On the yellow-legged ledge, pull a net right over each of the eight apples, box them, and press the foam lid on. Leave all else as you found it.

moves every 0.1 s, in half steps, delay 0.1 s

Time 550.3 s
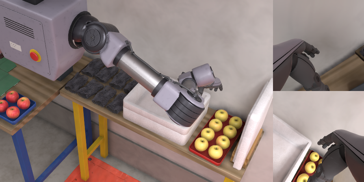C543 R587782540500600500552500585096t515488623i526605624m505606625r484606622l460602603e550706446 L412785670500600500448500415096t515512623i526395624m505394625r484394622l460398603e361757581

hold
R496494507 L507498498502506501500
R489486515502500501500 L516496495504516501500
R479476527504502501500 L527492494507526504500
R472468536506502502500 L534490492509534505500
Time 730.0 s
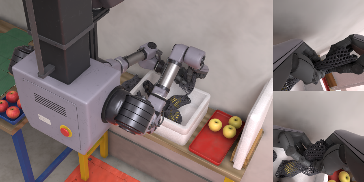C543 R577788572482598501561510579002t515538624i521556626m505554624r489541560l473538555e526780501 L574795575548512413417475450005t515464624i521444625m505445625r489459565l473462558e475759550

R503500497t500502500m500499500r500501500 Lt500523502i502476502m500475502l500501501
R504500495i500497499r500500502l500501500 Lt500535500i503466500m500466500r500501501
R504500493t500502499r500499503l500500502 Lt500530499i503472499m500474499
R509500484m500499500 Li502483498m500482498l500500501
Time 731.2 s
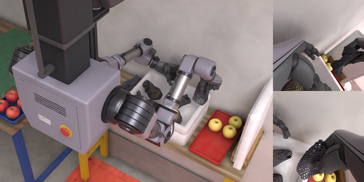C543 R593791555487599502572508569004t514536625i521555626m505555625r489540564l473538558e537786488 L564799581540530414412486454083t515502625i525405625m505405625r489460566l473463560e472759554

R575562466496534484500 L447516530534518498500
R556566475497528489500i500498499 L448516528534520498500
R534556483497522491500 L447518524534520498500
R514534494 L447514524534520498500
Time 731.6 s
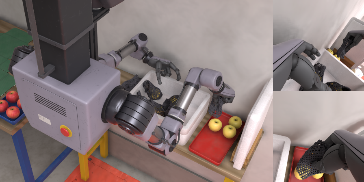C543 R610803547498600500588502548004t514536625i521554626m505555625r489540564l473538558e540789480 L552804588529553420406500466083t515502625i525405625m505405625r489460566l473463560e467760557

L448512520532522497500
R500504500501502498500 L449506522532522497500
L455500524532522499500
R498500499500500500500 L458496523532522497500
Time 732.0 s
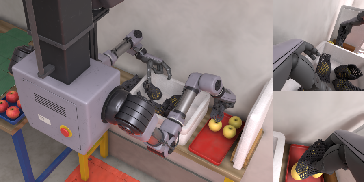C543 R611806547500600500590500545004t514536625i521554626m505555625r489540564l473538558e540789480 L541807593519570431402508481083t515502625i525405625m505405625r489460566l473463560e464763557

L459494525532522497500
R500500500 L459496525533522495500
Rl500500501 L458498527533520495500
L458502529533520495500
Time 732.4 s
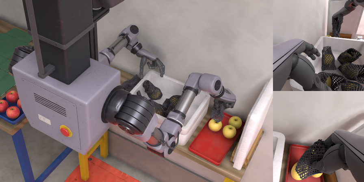C543 R611806547500600500589500545004t514536625i521554626m505555625r489540564l473538558e540789479 L532806599512584447401513499083t515502625i525405625m505405625r489460566l473463560e461765558

L459504531533520495500
L462502535533520495500
L462502535533522495500
L464504535533522495500
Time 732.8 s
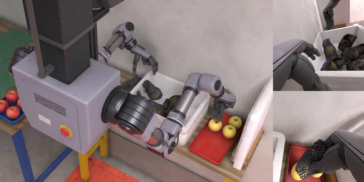C543 R611806547500600500589500545004t514536625i521554626m505555625r489540564l473538559e540789479 L524807607509594467403515516083t515502625i525405625m505405625r489460566l473463560e458766559

L466506538533520495500
L467506538535520496500
L470508537533520495500
L475514534533520495500
